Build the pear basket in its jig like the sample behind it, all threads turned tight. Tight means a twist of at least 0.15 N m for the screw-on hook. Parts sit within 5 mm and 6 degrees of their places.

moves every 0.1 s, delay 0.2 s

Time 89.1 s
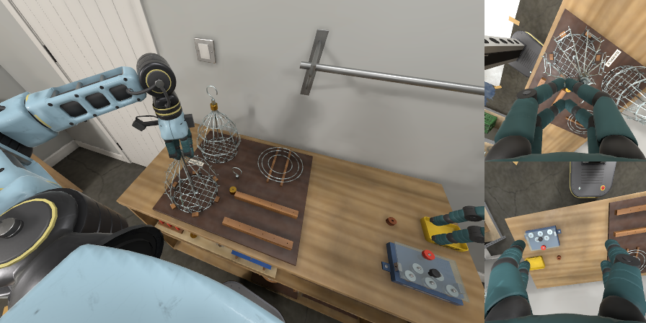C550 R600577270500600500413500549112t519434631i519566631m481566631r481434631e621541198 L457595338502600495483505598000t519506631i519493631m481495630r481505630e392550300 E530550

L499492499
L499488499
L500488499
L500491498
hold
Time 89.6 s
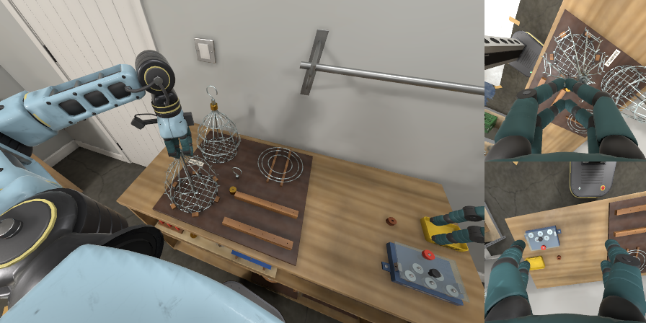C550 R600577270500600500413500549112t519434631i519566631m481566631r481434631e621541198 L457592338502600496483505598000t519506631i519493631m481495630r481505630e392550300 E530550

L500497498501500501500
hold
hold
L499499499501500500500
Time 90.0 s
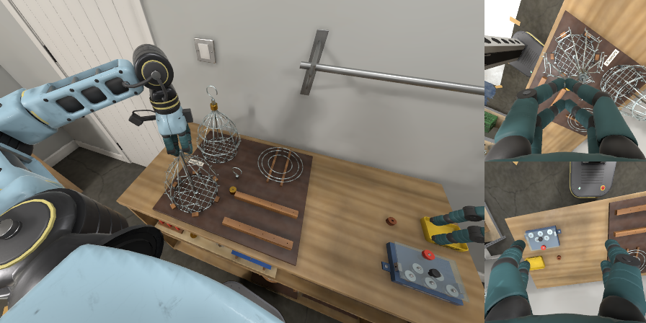C550 R600577270500600500413500549112t519434631i519566631m481566631r481434631e621541198 L457590338501600496483504598000t519506631i519493631m481495630r481505630e392549300 E530550

hold
L499499499501500500500
hold
hold
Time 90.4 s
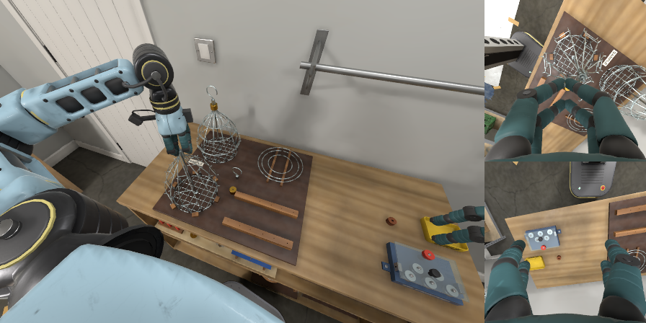C550 R600577270500600500413500549112t519434631i519566631m481566631r481434631e621541198 L457590338501600497483503598000t519506631i519493631m481495630r481505630e392549300 E530550

hold
L500500498
hold
hold
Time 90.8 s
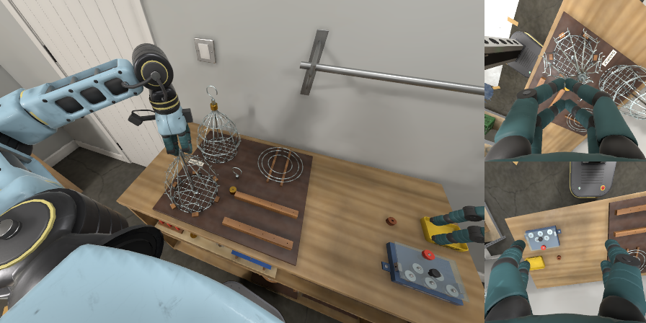C550 R600577270500600500413500549112t519434631i519566631m481566631r481434631e621541198 L457590338501600497483503598000t519506631i519493631m481495630r481505630e392549300 E530550

L500500499500500501500
L500501499
hold
L500501499
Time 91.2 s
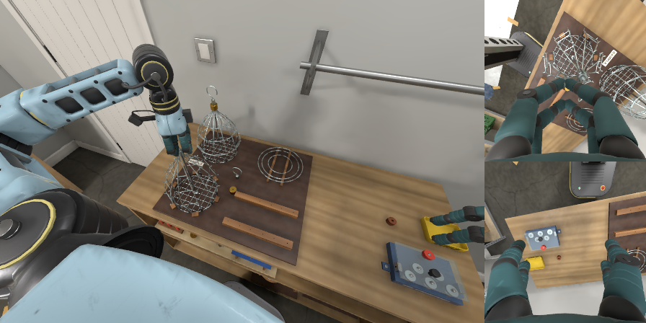C550 R600577270500600500413500549112t519434631i519566631m481566631r481434631e621541198 L457590338500600497483503598000t519506631i519493631m481495630r481505630e392549300 E530550

L500502498
L500505498
L500507499
L500507499
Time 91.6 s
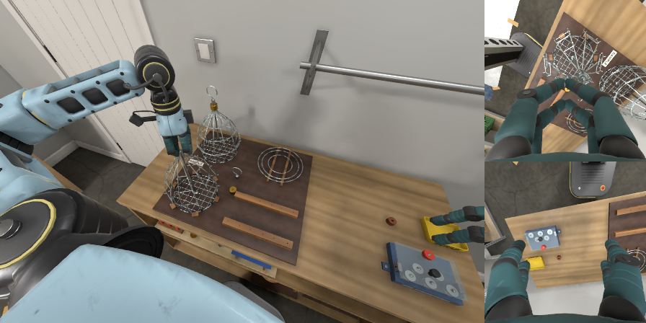C550 R600577270500600500413500549112t519434631i519566631m481566631r481434631e621541198 L457591337500600497483503598000t519506631i519493631m481495630r481505630e392549300 E530550

L499507499
L499506499
hold
hold
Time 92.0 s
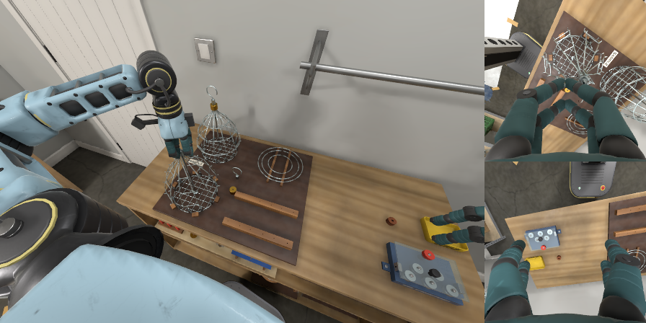C550 R600577270500600500413500549112t519434631i519566631m481566631r481434631e621541198 L457594337500600497483503598000t519506631i519493631m481495630r481505630e392550300 E530550

hold
Lt500492497i500517492m500512494r500487494
Lt500497499i500506497m500504498r500496498
Lt500501500i500499500m500499500r500501500
Lt500503500i500497500m500497500r500503500
Lt500505500i500495500m500495500r500505500
Lt500508499i500493499m500494500r500507500
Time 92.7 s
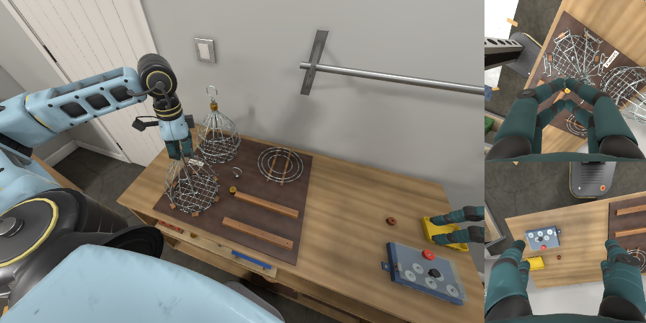C550 R600577270500600500413500549112t519434631i519566631m481566631r481434631e621541198 L457594338500600497483503598001t519508631i519491631m481492630r481507631e392550300 E530550

Lt500507500i500495500m500494501
Lr500505500
L500500499
L500500498t500503501
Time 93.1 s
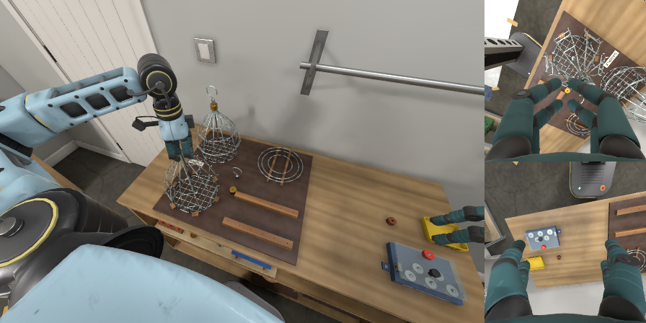C550 R600577270500600500413500549112t519434631i519566631m481566631r481434631e621541198 L457594338500600497483503598012t519514630i519486631m481487631r481513631e392550300 E530550

Lm500499500
L500500497
hold
L500496498
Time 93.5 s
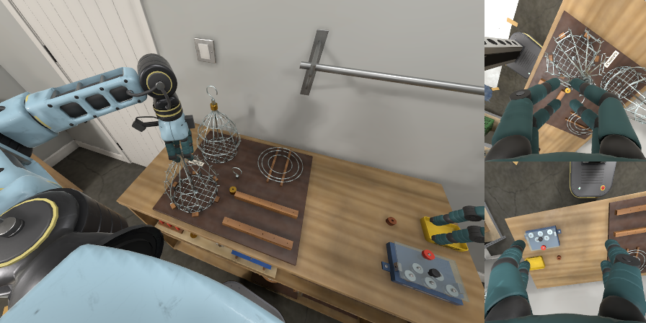C550 R600577270500600500413500549112t519434631i519566631m481566631r481434631e621541198 L457594337500600497483502598014t519516631i519485631m481485631r481515631e392550300 E530550

L500491499
L500483499
L503478499500502500500t500499500
L517480504502507500500t500498500
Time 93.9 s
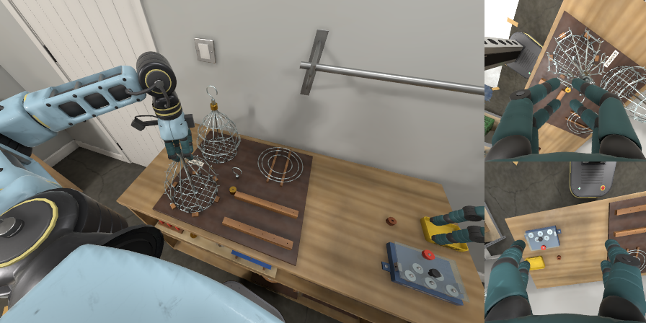C550 R600577270500600500413500549112t519434631i519566631m481566631r481434631e621541198 L457591337500600497483503598016t519517631i519485631m481485631r481515631e392549300 E530550

L535488509503512500500
L552502515504518500500e535491541
L562515518504521500500e541492544
L565526519505523499500e544494541
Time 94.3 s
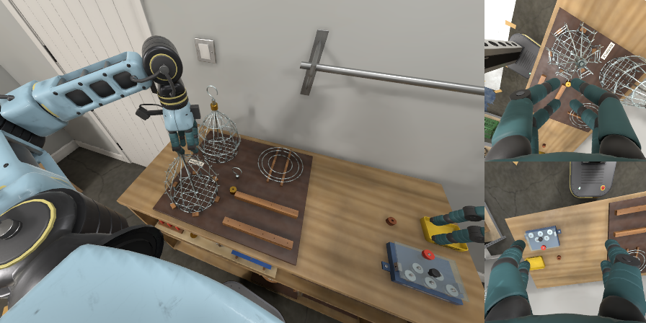C550 R600577270500600500413500549112t519434631i519566631m481566631r481434631e621541198 L469588341499600500497500600014t519515631i519485631m481485631r481515631e399548309 E530550

L564533518506522499500e547498537
L561539517506521498500e547503532
L558544516505520498500
L555549516505520497500
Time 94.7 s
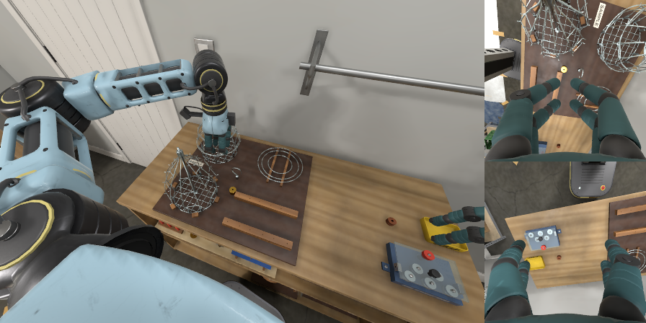C550 R600577269500600500413500549112t519434631i519566631m481566631r481434631e621541198 L490599347500600505522495597014t519515631i519485631m481485631r481515631e414546322 E530550

L553552516505519497500
L550555515505518497500
L548557514504517497500
L546559513504517497500
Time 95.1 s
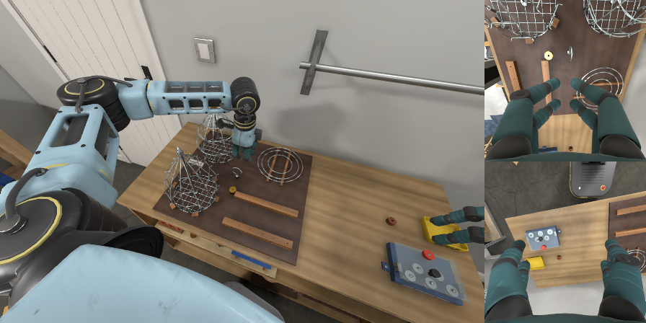C550 R600577269500600500413500549112t519434631i519566631m481566631r481434631e620541198 L508617353504600509543490590014t519515631i519485631m481485631r481515631e430551329 E530550

L544559513504516497500
L538558512504514497500
L530554509504511498500
L518545506503507498500
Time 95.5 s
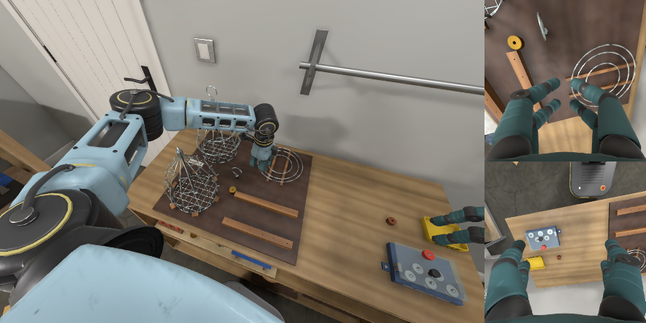C550 R600577269500600500413500549112t519434631i519566631m481566631r481434631e620541198 L521634357507599511556487582014t519515631i519485631m481485631r481515631e445560332 E530550

L508533502
L501519501
hold
hold
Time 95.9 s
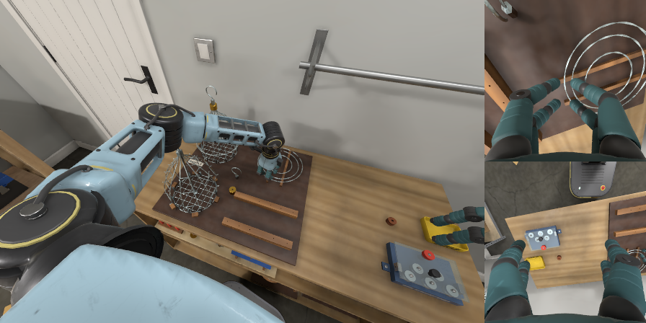C550 R600577269500600500413500549112t519434631i519566631m481566631r481434631e620541198 L526647359509599512561484578014t519515631i519485631m481485631r481515631e452566331 E530550

hold
L499500499
hold
hold
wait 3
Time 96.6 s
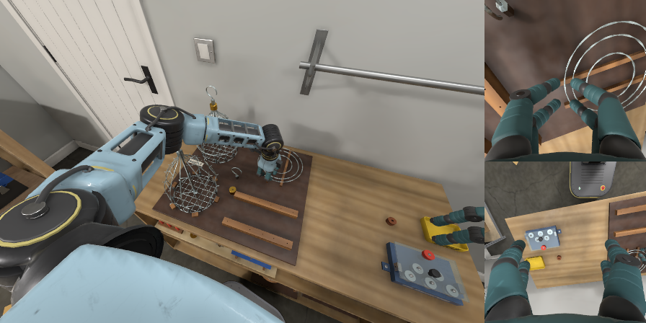C550 R600577269500600500413500549112t519434631i519566631m481566631r481434631e620541198 L526647359510599513561484578014t519515631i519485631m481485631r481515631e452566331 E530550

L498504500
L499510501500499500500
L499518502500498500500
L500523502
L501523502500498500500
L500518501
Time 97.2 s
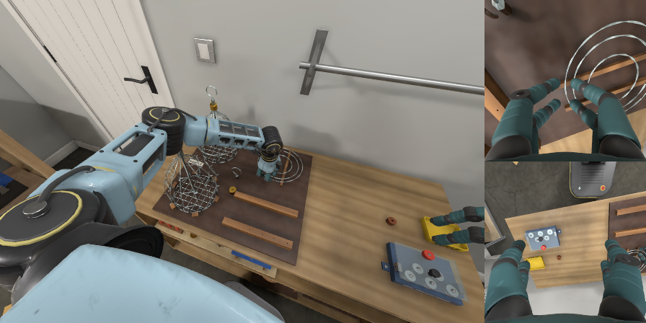C550 R600577269500600500413500549112t519434631i519566631m481566631r481434631e620541198 L526651360509599513560484578014t519515631i519485631m481485631r481515631e454569330 E530550

L500510501
hold
hold
Lt500494500i500505500m500505500r500496501
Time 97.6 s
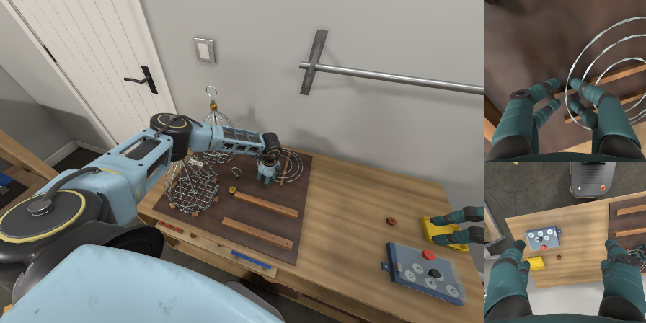C550 R600577269500600500413500549112t519434631i519566631m481566631r481434631e620541198 L526657360509599513559485579014t519515631i519485631m481485631r481515631e455571329 E530550

hold
Lt500494500i500505500m500505500r500496500
Lt500494500i500505500m500505500r500494500
Lt500494500i500505500m500505500r500494500
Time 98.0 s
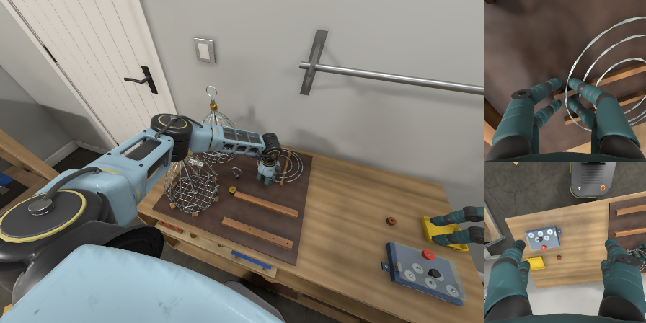C550 R600577269500600500413500549112t519434631i519566631m481566631r481434631e620541198 L527657360509599513559484579004t519510631i519489631m481489631r481512631e456571329 E530550

Li500505500m500505500
Lt500498499i500503499m500502499r500498499
L499500499t500495497i500508496m500506497r500494497
Lt500492495i500512493m500511494r500489494
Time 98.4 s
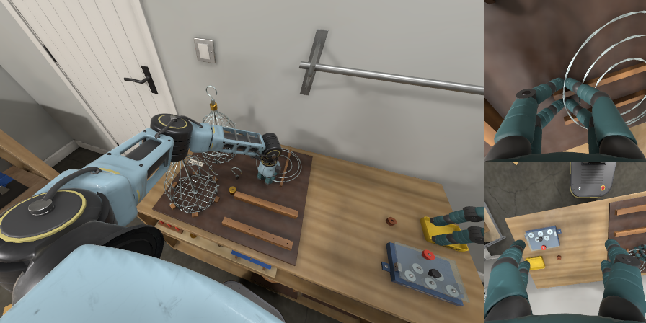C550 R600577269500600500413500549112t519434631i519566631m481566631r481434631e620541198 L527657360509599513559484579000t519506632i519491632m481492632r481508632e456571329 E530550

Lt500491496i500514493m500513494r500487494
Lt500493497r500488494
hold
Lt500494497
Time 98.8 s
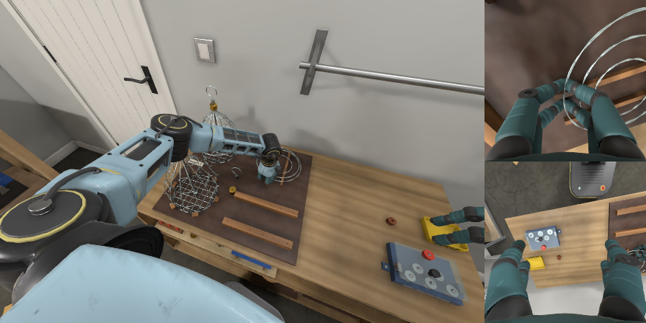C550 R600577269500600500413500549112t519434631i519566631m481566631r481434631e620541198 L527657360509599513559484579000t519502630i519497629m481494630r481506630e455571329 E530550

hold
hold
L500493500501500498500
L501487501503500497500
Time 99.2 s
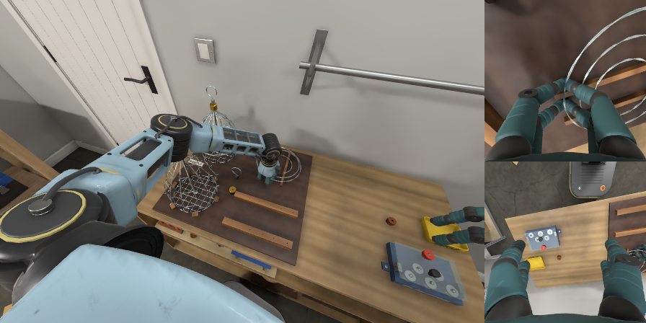C550 R600577269500600500413500549112t519434631i519566631m481566631r481434631e620541198 L527657360509599513559484579000t519502630i519497629m481494630r481506630e455571329 E530550

L502478503505500495500e490487504
L503471504507500494500
L505460508510500493500
L509450512512500491500t500492496r500492496
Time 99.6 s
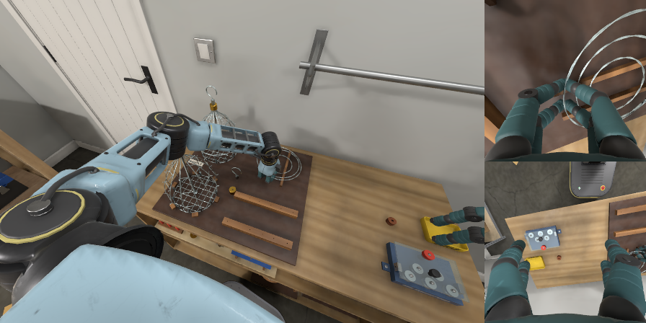C550 R600577269500600500413500549112t519434631i519566631m481566631r481434631e620541198 L527653361513598516558479579000t519503630i519496629m481495630r481505630e452568330 E530550

L513443519513500490500
L517441524514500489500
L522444530515500489500
L526448535515500488500m500512494
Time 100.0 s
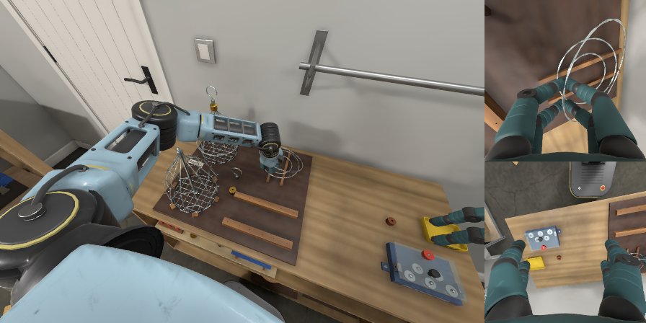C550 R600578269500600500413500549112t519434631i519566631m481566631r481434631e620541198 L532634367524592531555460574000t519505631i519494630m481494631r481505630e447562332 E530550

L530453539515500488500
L531457542515500489500t500496499i500504499m500504498r500497499
L528455538513500490500t500497499i500503499m500503499r500498499e519488501
L521452529510501493500i500503499r500498499
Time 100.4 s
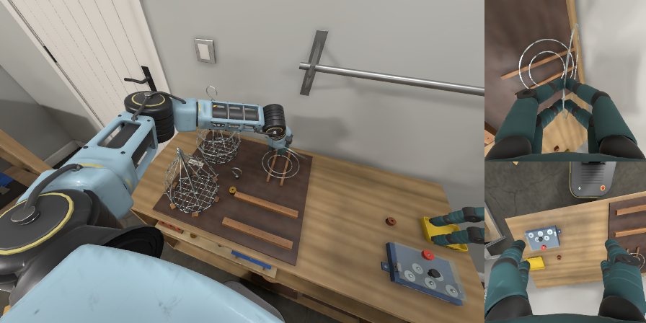C550 R600578269500600500413500549112t519434631i519566631m481566631r481434631e620541198 L540619378534583545549444567000t519505631i519494630m481494631r481505630e450558332 E530550

L502451508505507497500t500497498i500503498m500503498
L481456485502515501500r500499499
L463465466499522503500m500500499
L454474456498527504500m500500499r500500499
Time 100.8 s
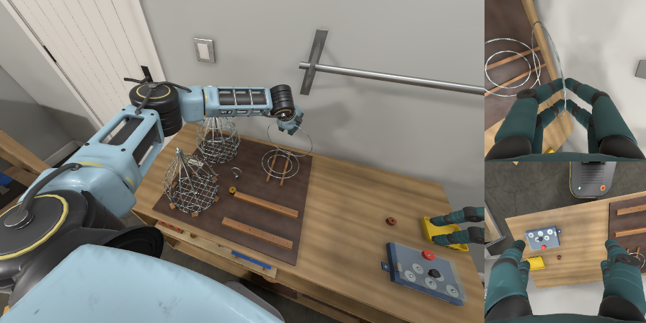C550 R600577269500600500413500549112t519434631i519566631m481566631r481434631e620541197 L545601386542576550549434557000t519506631i519493630m481495630r481505630e449552332 E530550

L451481452497529505500
L450485451497530506500
L451488450497531507500i500503499
L451489449496531507500t500498499
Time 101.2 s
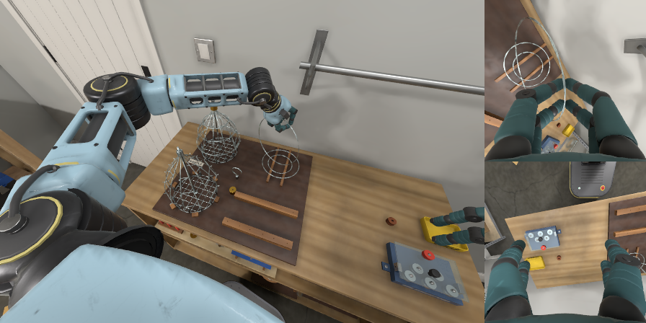C550 R600577269500600500413500549112t519434631i519566631m481566631r481434631e621541198 L532594373551578537566437542000t519506631i519493630m481493630r481507630e429549329 E530550

L450491449496531506500
L449492450496530506500
L446494453497529506500
L443496458497526506500
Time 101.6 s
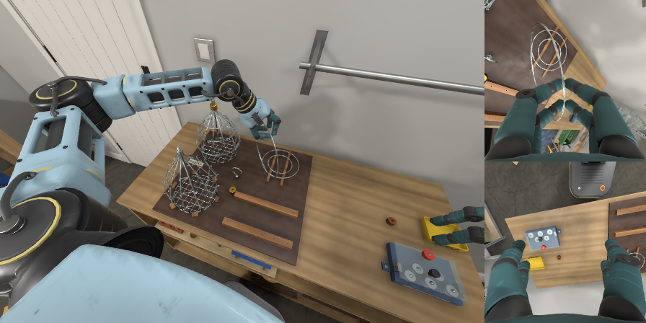C550 R600577269500600500413500549112t519434631i519566631m481566631r481434631e620541198 L516590356554583516580444518000t519506631i519493630m481493630r481507630e412549321 E530550

L438497469497521505500m500502500r500498500
L434498479497515504500
L430499491498509502500m500503499r500497499
L429501499498505501500t500496498i500505498m500505498r500495498
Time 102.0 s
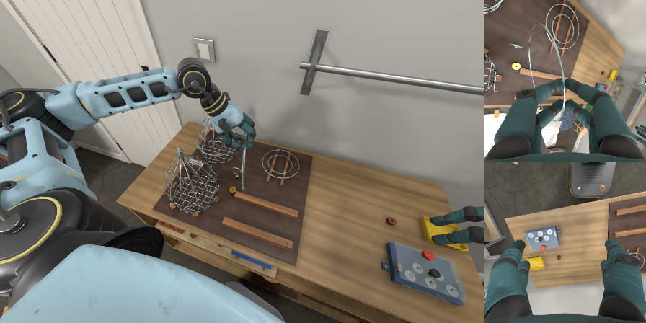C550 R600577269500600500413500549112t519434631i519566631m481566631r481434631e621541198 L494589342551586498586449495000t519505631i519493630m481493630r481507630e398549308 E530550

L428502503t500494497i500508496m500510495r500490495e472504455
L428504505t500493497i500510496m500512495r500489495e477505457
Re500500501 L428506505i500508496r500489495e482507458
L429509506499500498500i500511495e486506461
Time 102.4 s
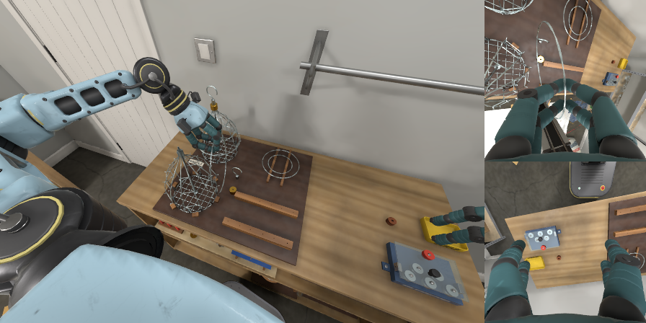C550 R600577270500600500413500549112t519434631i519566631m481566631r481434631e621541198 L474589342551586495586449492000t519504630i519495630m481494630r481506630e388550292 E530550

L432518505499500492500e489508462
L435529505498500485500t500491496i500512495
L441540504498500480500
L447549504498500479500r500490496
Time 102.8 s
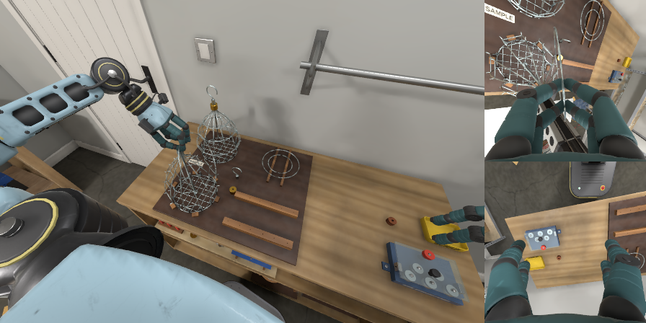C550 R600577270500600500413500549112t519434631i519566631m481566631r481434631e621541198 L451593345555583495583444492000t519505631i519494630m481495630r481504629e383553279 E530550

L455556503498500480500m500512494
L462559502498500483500
L471557501499500487500e505511518
L480552500500499492500
